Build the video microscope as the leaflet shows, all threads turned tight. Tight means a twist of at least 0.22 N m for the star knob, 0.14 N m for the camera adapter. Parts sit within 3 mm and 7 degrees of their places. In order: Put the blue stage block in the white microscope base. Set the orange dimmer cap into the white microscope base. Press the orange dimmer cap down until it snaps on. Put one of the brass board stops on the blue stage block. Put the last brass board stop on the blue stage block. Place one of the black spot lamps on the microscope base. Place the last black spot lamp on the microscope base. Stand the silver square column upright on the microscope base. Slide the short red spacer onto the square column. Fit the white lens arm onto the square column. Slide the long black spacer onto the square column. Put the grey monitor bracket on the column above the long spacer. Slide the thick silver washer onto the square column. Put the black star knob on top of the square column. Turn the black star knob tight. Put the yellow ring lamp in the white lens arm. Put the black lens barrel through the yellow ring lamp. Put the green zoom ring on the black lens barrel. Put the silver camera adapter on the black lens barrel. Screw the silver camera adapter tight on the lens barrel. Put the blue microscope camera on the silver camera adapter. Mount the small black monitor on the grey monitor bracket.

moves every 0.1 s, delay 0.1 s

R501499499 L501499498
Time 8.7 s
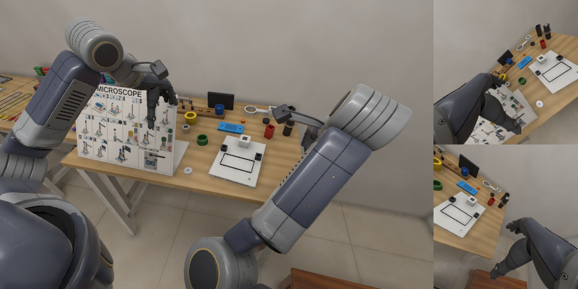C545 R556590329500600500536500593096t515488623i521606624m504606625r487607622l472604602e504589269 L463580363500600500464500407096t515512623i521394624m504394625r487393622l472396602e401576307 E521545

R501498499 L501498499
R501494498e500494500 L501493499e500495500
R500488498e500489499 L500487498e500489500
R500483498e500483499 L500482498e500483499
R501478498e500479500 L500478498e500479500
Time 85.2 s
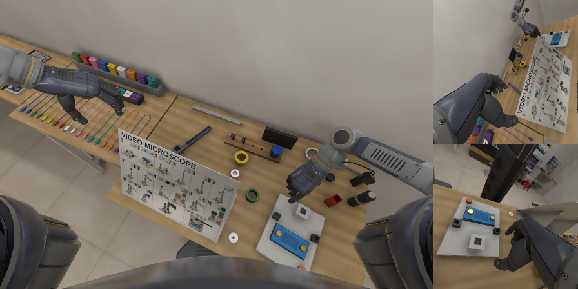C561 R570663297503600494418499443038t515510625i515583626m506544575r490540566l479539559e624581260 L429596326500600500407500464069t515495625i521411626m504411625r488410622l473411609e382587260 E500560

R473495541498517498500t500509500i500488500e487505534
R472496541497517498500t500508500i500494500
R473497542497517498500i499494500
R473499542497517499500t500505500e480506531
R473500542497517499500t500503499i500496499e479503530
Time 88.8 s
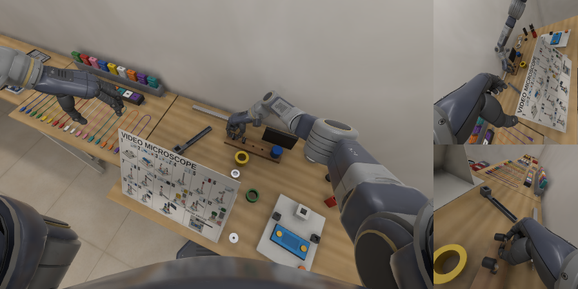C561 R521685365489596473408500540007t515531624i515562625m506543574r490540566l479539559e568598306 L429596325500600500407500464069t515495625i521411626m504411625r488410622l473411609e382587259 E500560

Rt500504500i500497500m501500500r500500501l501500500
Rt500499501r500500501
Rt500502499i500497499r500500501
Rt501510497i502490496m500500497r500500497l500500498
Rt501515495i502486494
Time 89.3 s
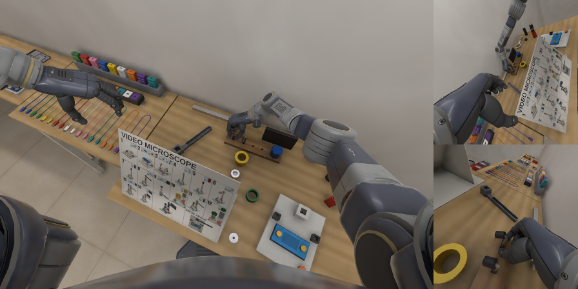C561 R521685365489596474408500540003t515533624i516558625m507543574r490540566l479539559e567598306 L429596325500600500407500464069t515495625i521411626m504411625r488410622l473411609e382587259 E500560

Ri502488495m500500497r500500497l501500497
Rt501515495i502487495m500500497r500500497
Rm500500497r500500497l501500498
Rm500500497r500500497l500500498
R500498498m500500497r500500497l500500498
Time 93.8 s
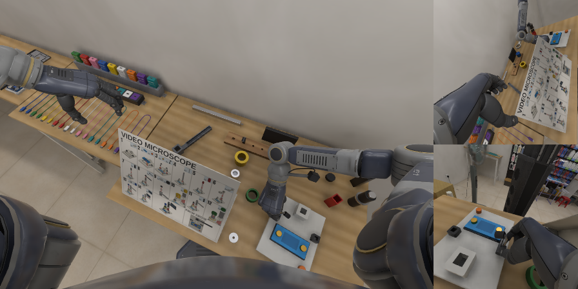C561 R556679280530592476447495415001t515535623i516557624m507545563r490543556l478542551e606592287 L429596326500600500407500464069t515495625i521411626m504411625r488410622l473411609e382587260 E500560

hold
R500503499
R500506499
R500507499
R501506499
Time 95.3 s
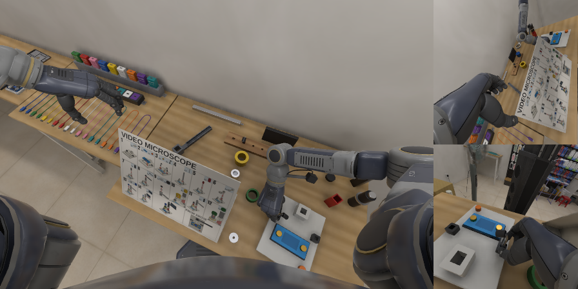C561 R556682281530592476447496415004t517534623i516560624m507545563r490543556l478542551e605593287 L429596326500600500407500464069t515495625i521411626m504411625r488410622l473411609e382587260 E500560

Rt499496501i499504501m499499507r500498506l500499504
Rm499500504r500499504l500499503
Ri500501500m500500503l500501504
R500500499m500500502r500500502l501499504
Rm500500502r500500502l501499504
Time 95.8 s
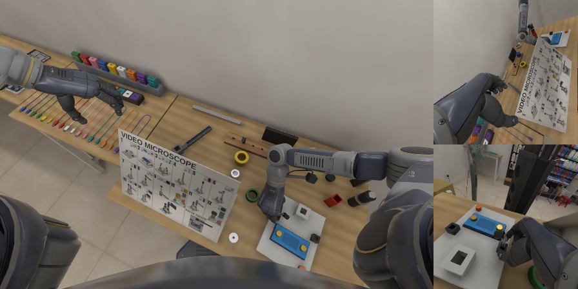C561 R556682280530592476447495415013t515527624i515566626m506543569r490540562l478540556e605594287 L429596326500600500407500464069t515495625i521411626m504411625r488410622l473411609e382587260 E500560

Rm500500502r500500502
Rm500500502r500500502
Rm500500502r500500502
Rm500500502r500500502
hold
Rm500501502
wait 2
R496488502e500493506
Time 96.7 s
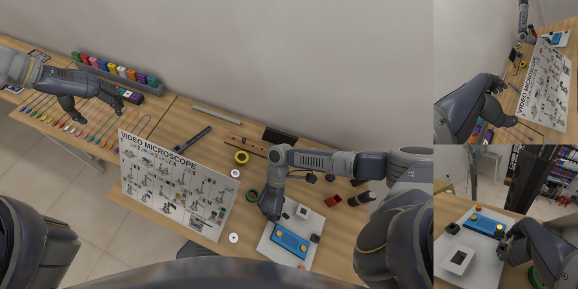C561 R556683280530592476447495415013t515527624i515566625m507543574r490540566l479539560e605594287 L429596326500600500407500464069t515495625i521411626m504411625r488410622l473411609e382587260 E500560

R493476506e502487508
R496470510501504501500e508484503
R503470515502509502500
R516471522504519504500
R528473528506527505500
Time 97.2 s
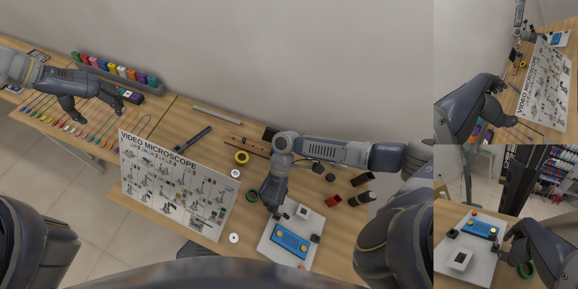C561 R555671285528593476442496419013t515527624i515566625m507544574r490540566l479539560e609587287 L429596326500600500407500464069t515495625i521411626m504411625r488410622l473411609e382587260 E500560

R535474531507531505500
R535474532508531504500e524483459
R534474531508531503500e518485462
R533474531509532503500e514488463
R532474531509532501500e511489464
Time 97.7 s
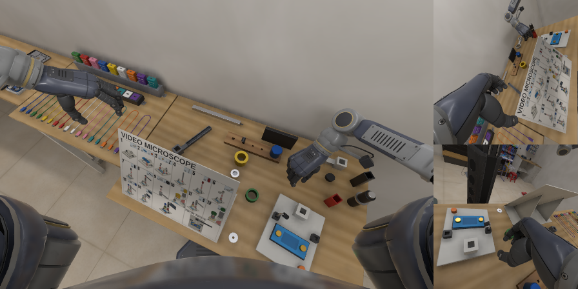C561 R572655304505598481405498467013t515527624i515566625m507544574r490540566l479539560e623578265 L429596326500600500407500464069t515495625i521411626m504411625r488410622l473411609e382587260 E500560

R532474531509531500500e507492469
R532475530509531499500e505492472
R531476529509530498500e504491476
R524479524507525498500e503491482
R517484517505518498500
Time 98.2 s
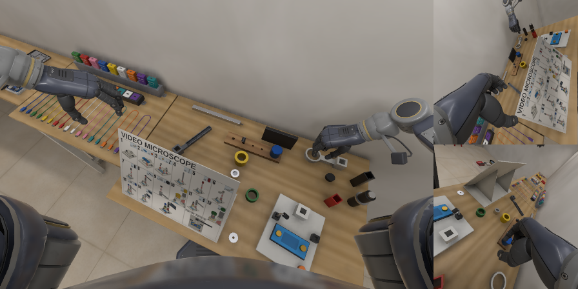C561 R589641322499600497403500525013t515527624i515566625m507544574r490540566l479539560e627573248 L429596326500600500407500464069t515495625i521411626m504411625r488410622l473411609e382587260 E500560

R509492509503509499500
hold
hold
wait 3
R499500498500500499500
hold
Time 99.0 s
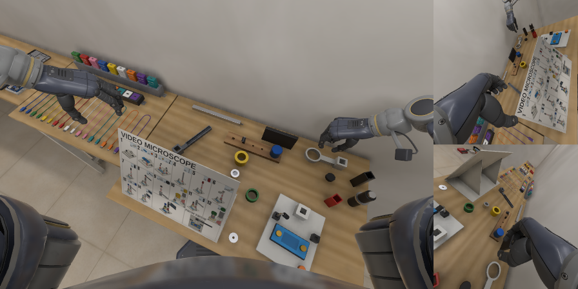C561 R593638326500600500407500536013t515527624i515566625m507544574r490540566l479539560e628571245 L429596326500600500407500464069t515495625i521411626m504411625r488410622l473411609e382587260 E500560

R499499499
hold
hold
R500499499 L500499499
R500495499e500496500 L500495499e500495501
R500487499e500488500 L500487499e500487501
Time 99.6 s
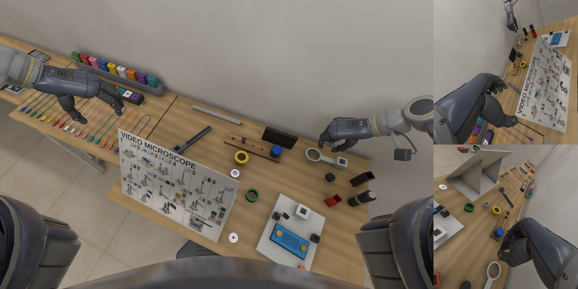C561 R593638325500600500407500536013t515527624i515566625m507544574r490540566l479539560e628571245 L429596326500600500407500464069t515495625i521411626m504411625r488410622l473411609e382587260 E500560

R500480499e500481500 L500480499e500480501
R500475498e500478500 L500475498e500477502
R500475498e500478500 L500475498e500477502
R500476499e500478501 L500476499e500477502
R499478499e500478501 L499478499e500478501
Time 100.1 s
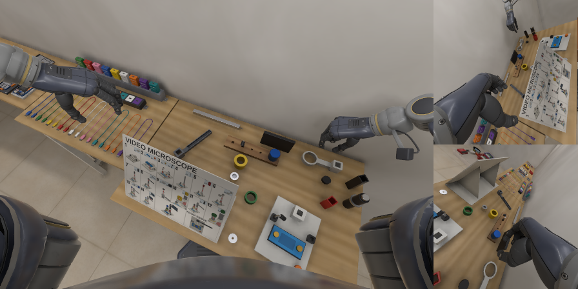C561 R593637325501600500407500536013t515527624i515566625m507544574r490540566l479539560e628569245 L429595326500600500407500464069t515495625i521411626m504411625r488410622l473411609e381585260 E500560

R499479499e500479501 L499479499e500479501
R499483499e500482501 L500484499e501482499
R500490499e499487502 L500490499e501488498
hold
hold
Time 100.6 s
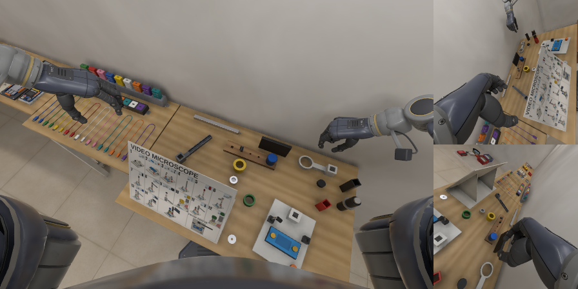C561 R593638325500600500407500536013t515527624i515566625m507544574r490540566l479539560e628570245 L429596326500600500407500464069t515495625i521411626m504411625r488410622l473411609e382586260 E500560

hold
hold
hold
B501499497
B502498489
B504497478
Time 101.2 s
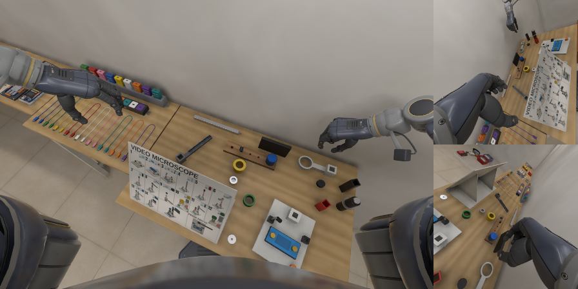C561 R593639325501600500407500536013t515527624i515566625m507544574r490540566l479539560e628571245 L429596326500600500407500464069t515495625i521411626m504411625r488410622l473411609e382587260 E500560

B505495467
B507493457
B508492449
B509491441
B510489434
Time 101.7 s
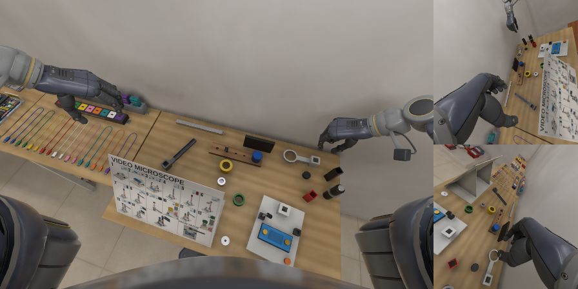C561 R593639326501600500407501536013t515527624i515566625m507544574r490540566l479539560e628571245 L429596326500600500407500464069t515495625i521411626m504411625r488410622l473411609e382587260 E500560

B511488428
B512488425
B512488422
B512487421
L500500498 B512487422
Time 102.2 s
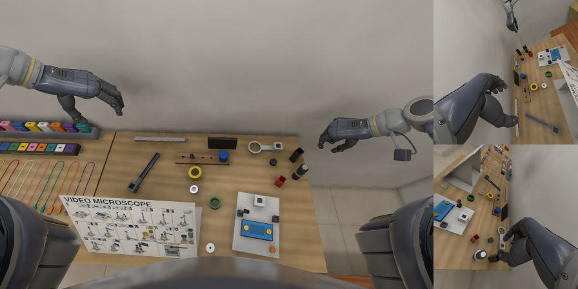C561 R593639325501600500407500536013t515527624i515566625m507544574r490540566l479539560e629571242 L429596326500600500407500464069t515495625i521411626m504411625r488410622l473411609e384587264 E500560

B512488425
B511489429
B510489434
B509490441
B508492449
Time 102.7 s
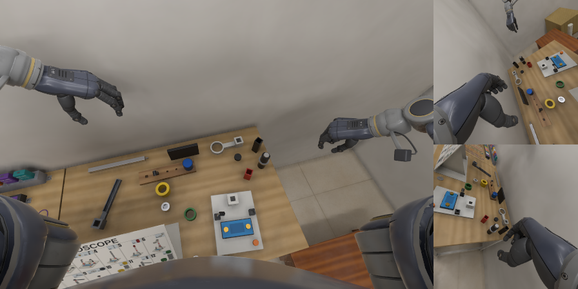C561 R593639325500600500407500536013t515527624i515566625m507544574r490540566l479539560e628571244 L429596326500600500407500464069t515495625i521411626m504411625r488410622l473411609e382587259 E500560

B507493458
B505495467
B503497478
B502499489
hold
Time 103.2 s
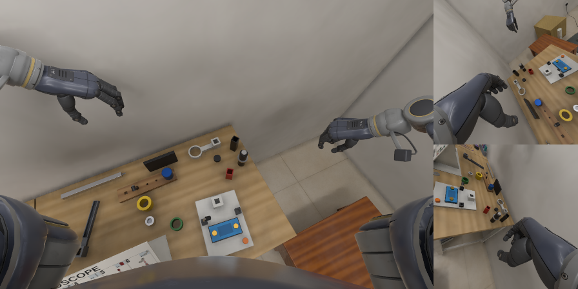C561 R592639325500600500407500536013t515527624i515566625m507544574r490540566l479539560e627571244 L429596326500600500407500464069t515495625i521411626m504411625r488410622l473411609e381587260 E500560

hold
hold
hold
hold
hold
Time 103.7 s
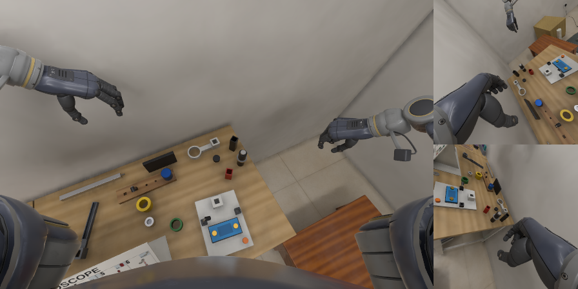C561 R593639325501600500407500536013t515527624i515566625m507544574r490540566l479539560e628571245 L429596326500600500407500464069t515495625i521411626m504411625r488410622l473411609e382587260 E500560

Lt500502500i499497500m500507498r500502500
Lt500508500i497491500m500526489r500520495l501509502
Lt500513499i496487499m501538471r501540479l504530497
Lt500514498i496488498m502535460r502544455l507550475
Li497493498m502519466r502526453l505538456
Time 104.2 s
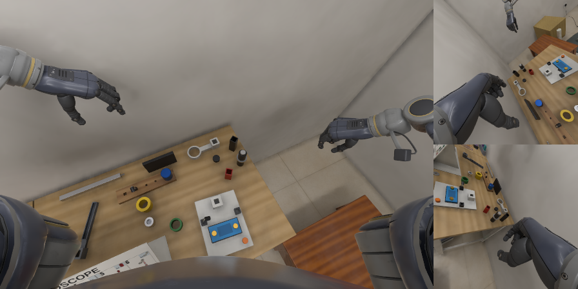C561 R593639325500600500407500536013t515527624i515566625m507544574r490540566l479539560e628571245 L429596326500600500407500464069t515501625i519404626m504430618r488424619l473417610e382587260 E500560

Lm501506482r501509473l502516459
Lm500502493l499499478
Lm500500495r500500498l500499494
Lr500500498l501500498
Lt500496501i500504501r500499496l501500497
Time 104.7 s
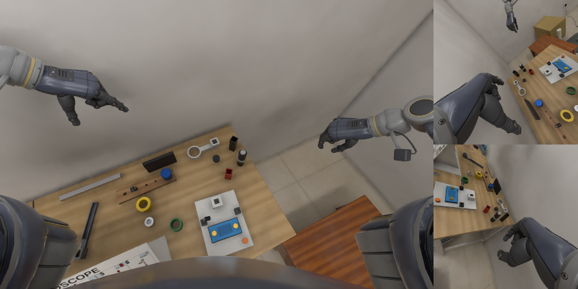C561 R593639325500600500407500536013t515527624i515566625m507544574r490540566l479539560e628571245 L429596326500600500407500464071t515512623i515395624m506457577r490460570l478461563e382587260 E500560

L497510497t500484502i500516502
L495525496499499500500t500483501i500517501
L492538494498499499500t500487500i500514500
L490547493498499499500t500489500i500512500e512526478
L489551492499498499500t500486500i500513500e514526476
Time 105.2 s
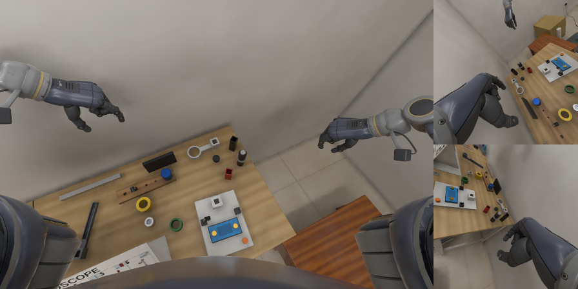C561 R593639325500600500407500536013t515527624i515566625m507544574r490540566l479539560e628571245 L427606325500600499407500463046t515495624i515412625m506457574r490460567l479461560e384594255 E500560

L489551492499498499500t500485500i500513500e516525478
L490551492498499499500t500489500i500511500e516522481
L490552493498499499500t500492500i500504500e516519484
L489552493498498499500t500499500i500504500e517518486
L489551493498498499500t500497500e516516488
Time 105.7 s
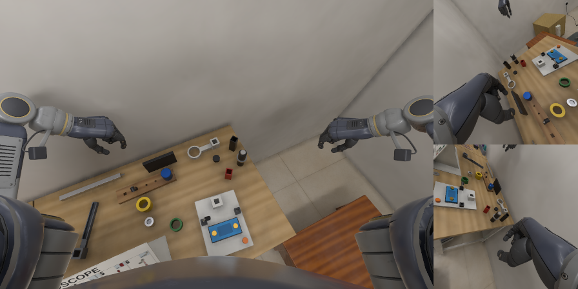C561 R593639325500600500407500536013t515527624i515566625m507544574r490540566l479539560e628571245 L422632321503600495408501461021t515479624i515429625m506457574r490460566l479461560e393607244 E500560

L489551493t500496499i500506499m500500499r500500499l500500499e515514491
L489552492499499500500t500499500i499500500m500499500e513512493
L490551492498498499500t500495499i500505499m500500499e512510496
L489551493498498499500t500501500i500499500m500500501e511509500
L490551493498499499500t500501500e509507504
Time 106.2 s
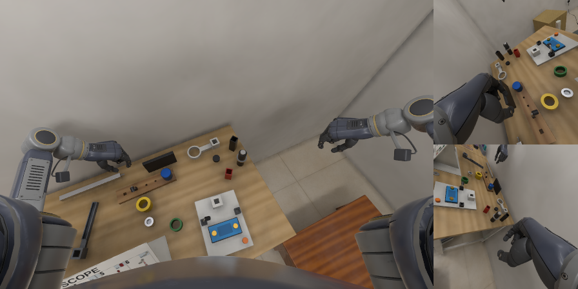C561 R593639325500600500407500536013t515527624i515566625m507544574r490540566l479539560e628571245 L416664317506599491409501458015t515474624i515433625m506456574r490460566l479461559e401614239 E500560

L491551493499499499500l500500501e508506506
L494543494499499500500e507505507
L498533495e506505506
L499519497e503503503
L500507498
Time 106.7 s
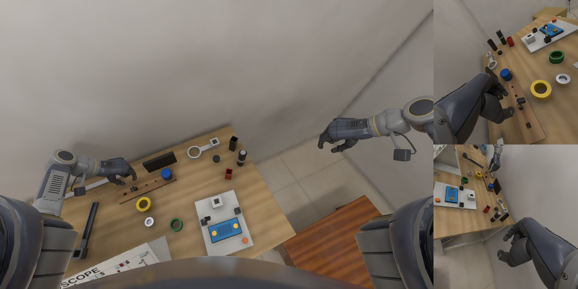C561 R593639325501600500407500536013t515527624i515566625m507544574r490540566l479539560e628571245 L412689314507599489410501456016t515475624i515432625m506457575r490460566l478461560e405618242 E500560

hold
hold
hold
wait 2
L500498500
hold
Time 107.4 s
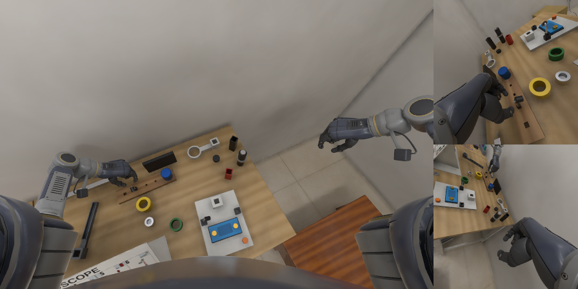C561 R593639325500600500407500536013t515527624i515566625m507544574r490540566l479539560e628571245 L412690314507599489410501456016t515475624i515432625m506457575r490460566l478461560e405618242 E500560

hold
hold
L500506498
L500513497500499500500
L500518497
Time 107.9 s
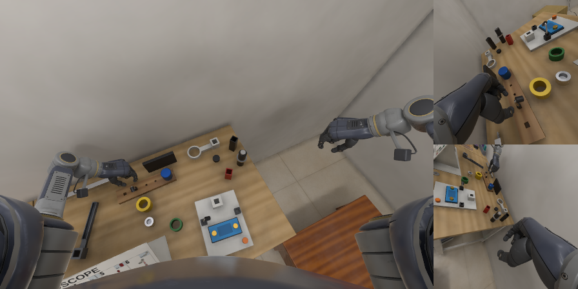C561 R593639325500600500407500536013t515527624i515566625m507544574r490540566l479539560e628571245 L412690314507599489410501456016t515475624i515432625m506457575r490460566l478461560e406618243 E500560

L500521497501500500500
L501522497
L501521497t500496500i499502500
L501516497i499503500
L501511497t500496500
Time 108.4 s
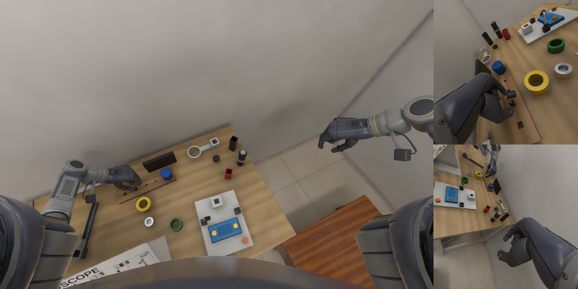C561 R593639325500600500407500536013t515527624i515566625m507544574r490540566l479539560e628571245 L413702313507599489410502456015t515474624i515432625m506457575r490460566l478461560e408620246 E500560

L500506498t500496500i500504500
hold
Lt500497500i500504500
Lt500499500i500501500l501500500
Lt500494498i501507498m500500498r500500499l501500498
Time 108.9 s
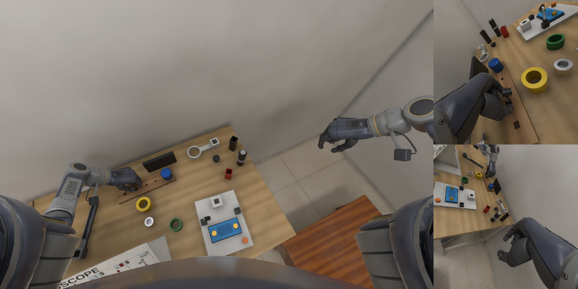C561 R593639325500600500407500536013t515527624i515566625m507544574r490540566l479539560e628571245 L413705312507599490410502456006t515468624i515437625m506457575r490460566l478461560e409620247 E500560

Lt500497500i501504500m500500499r500500501l501500500
Li500502501m500500501r500500501
Li500499500m500500501
Lt501493497i501506497m500500498r500500498l500500498
Lt501487495i502512495m500500497r500500497
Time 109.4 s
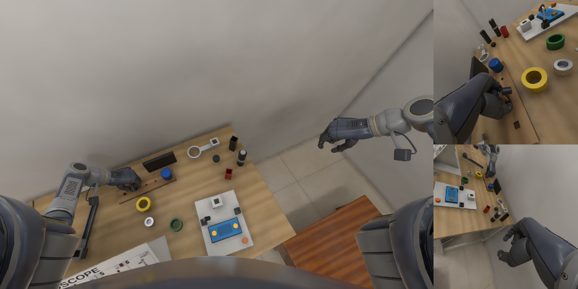C561 R593639325500600500407500536013t515527624i515566625m507544574r490540566l479539560e628571245 L413705312507599490410502456002t515466624i516440625m506457574r490460566l479461560e409620247 E500560

Lt501487495i502513495m500500497r500500497l501500497
Lt501487496m500500497r500500497l501500497
Li502513496m500500497r500500497
Lm500500497r500500497l500500498
Lm500500497r500500497l500500498
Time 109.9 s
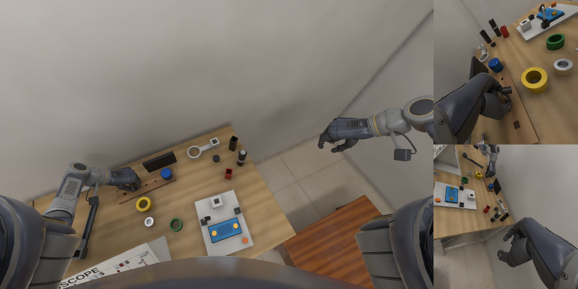C561 R593639325500600500407500536013t515527624i515566625m507544574r490540566l479539560e628571245 L413705312507599490410501456000t515464623i516442624m506456570r490460562l479461556e409620247 E500560

Lt501486495i502513495m500500497l500500498
L500498499m500500497r500499497l500499498
L500488499
L500477499t502486495m500500497l500499498e495497489
L501471499
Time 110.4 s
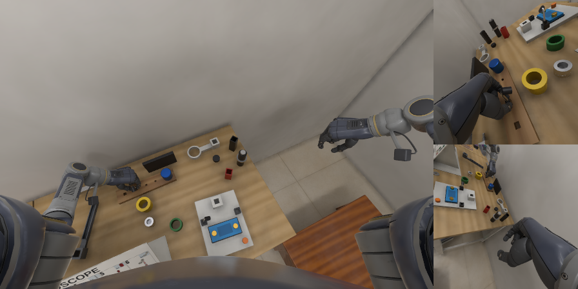C561 R593639325500600500407500536013t515527624i515566625m507544574r490540566l479539560e628571245 L413703312507599490410502456000t515464623i516442625m507456565r490459558l479460553e409620245 E500560

L506471498500503500500m500499498r500499499l500499499
L520476495499509499500
L534483492499515499500
L544487491499519499500r499498499e503501501
L548488490499521499500e501501505
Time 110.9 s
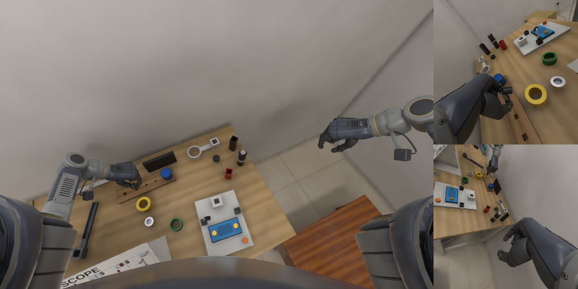C560 R593638326500600500407500536013t515527624i515566625m507544574r490540566l479539560e628571245 L419691311506599489407502464000t515464623i516442625m507455563r490458556l478459551e409620241 E500560

L550489489499522498500e502502509
L550490488499522498500e503502513
L550491488498522499500e503502517
L550492488498522499500e504503522
L551494488499523499500e506503526
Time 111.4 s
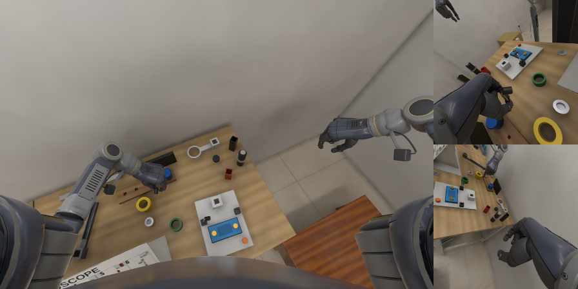C561 R593639325500600500407500536013t515527624i515566625m507544574r490540566l479539560e628571245 L448685305502599484400503508000t515464623i516442625m507455563r490457556l478459551e410621245 E500560

L551495489499522499500e508502530
L551497489499522499500
L551499489499522499500
L551501488498522500500
L551502488498523500500
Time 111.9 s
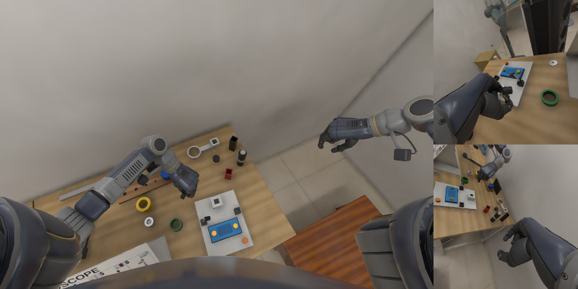C561 R593639325500600500407500536013t515527624i515566625m507544574r490540566l479539560e628571245 L476683299495598482413505549000t515464623i516442625m507455563r490457556l478459551e415622262 E500560

L551503488499523499500
L551505488499522499500e539490546
L550506488499522500500e548487544
L550506488499522500500e557485538
L548507488499521499500e563484528
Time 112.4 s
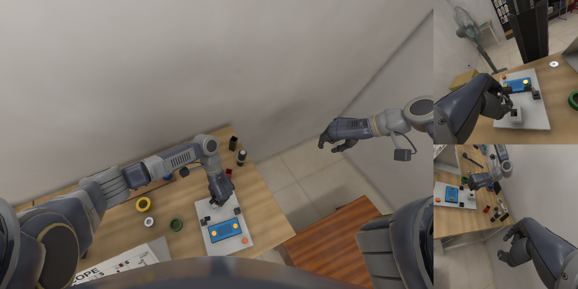C561 R593639325501600500407500536013t515527624i515566625m507544574r490540566l479539560e628571245 L504685293486598483441506580000t515464623i516442625m507455563r490457556l478459551e435618287 E500560

L543508489500519499500
L530510491500513499500
L517513494500508499500
L506516497
L500516499
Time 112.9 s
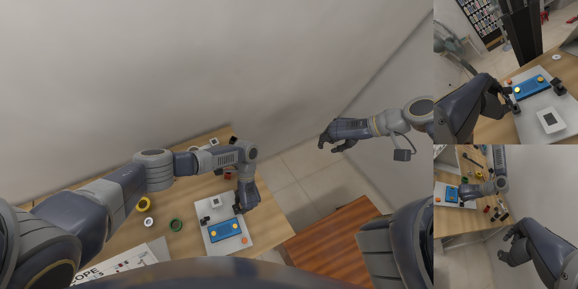C561 R592639325500600500407500536013t515527624i515566625m507544574r490540566l479539560e627571245 L522691289482597486467508594000t515464623i516442624m507455563r490457556l478459551e463611295 E500560

L498510499
hold
hold
hold
hold
hold
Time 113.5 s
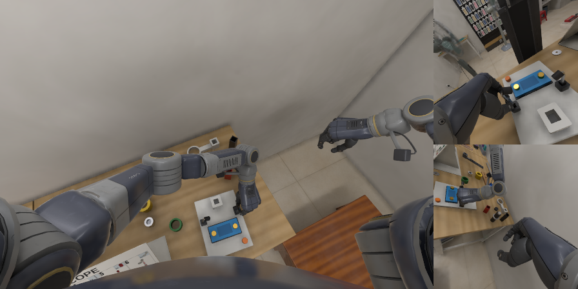C561 R592639325500600500407500536013t515527624i515566625m507544574r490540566l479539560e627571245 L523695289482597486467508594000t515464623i516442624m507455563r490457556l478459551e468611293 E500560

hold
L498499498
hold
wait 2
L498503500500500501500
L497506500500500503500
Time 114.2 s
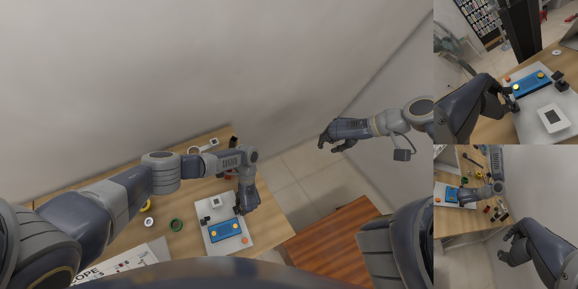C561 R592639325500600500407500536013t515527624i515566625m507544574r490540566l479539560e627571245 L523695288482597486467508594000t515464623i516442624m507455563r490457556l478459551e467612293 E500560

L498506500
L499504499
L499504499
L499504499
L499503499
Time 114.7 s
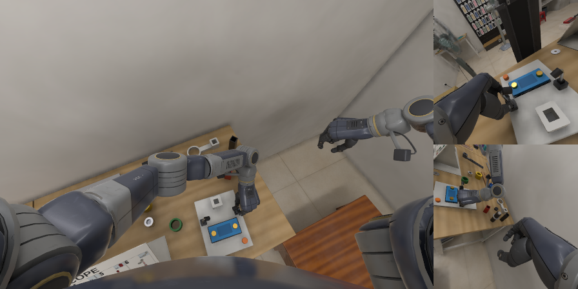C561 R592639325500600500407500536013t515527624i515566625m507544574r490540566l479539560e627571245 L522699289480597486467507594000t515464623i516442624m507455563r490457556l478459551e471611292 E500560

L498503499
hold
L499500499
hold
hold
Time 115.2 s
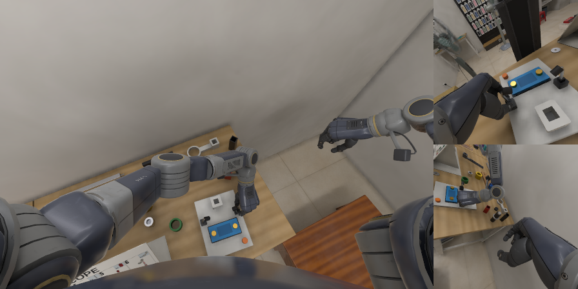C561 R592639325500600500407500536013t515527624i515566625m507544574r490540566l479539560e627571245 L522700289480597486467507594000t515464623i516442625m507455563r490457556l478459551e473611292 E500560

L499502499
L499505499
L498506499
L498506499
L499503499
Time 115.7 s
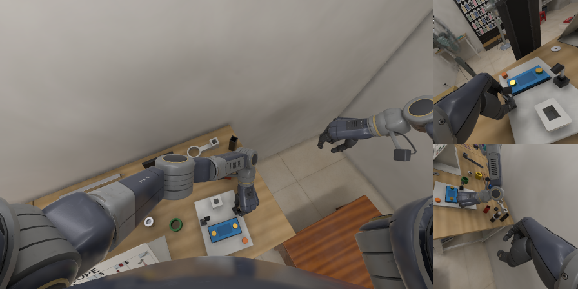C561 R592639325500600500407500536013t515527624i515566625m507544574r490540566l479539560e627571245 L522702289479597486467507594000t515464623i516442625m507455563r490457556l478459551e476611290 E500560

hold
hold
Lt501493498i501507498
Lt500501500i500501500
Lt500502500i500498500
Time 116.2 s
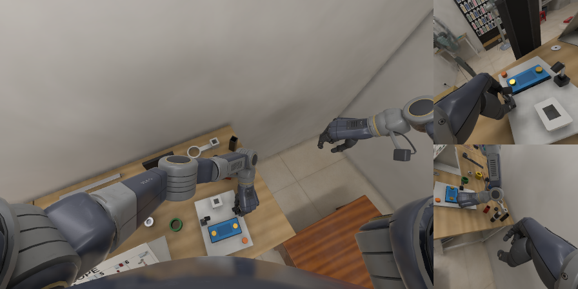C561 R592639325500600500407500536013t515527624i515566625m507544574r490540566l479539560e627571245 L523703289480597486467507594000t516464623i516442624m507455563r490457556l478459551e478610290 E500560

Lt500503500i500497500
L498501499t500503500i500496500
Lt500505500i499494500m500500502r500501502l500501502
Lt500507501i499492501m500503504r501503503l500501504
Lt499505501m500500505r500501505l500501503
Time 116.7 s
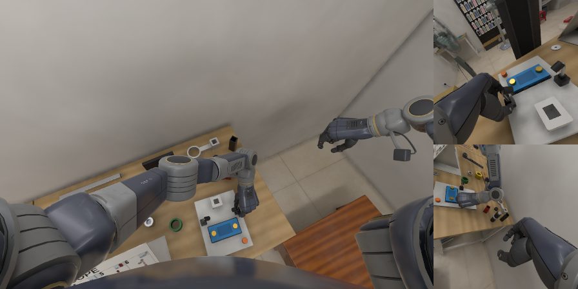C561 R592639325500600500407500536013t515527624i515566625m507544574r490540566l479539560e627571245 L523703289480597486467507594008t516470624i516437624m507455564r490458557l478459552e478610290 E500560

Lm500500504r500501503l501501505
Lm499498505
Lm500500506r500499504l501501504
Li500501500m500501504r500499504l500500502
Lm500501503
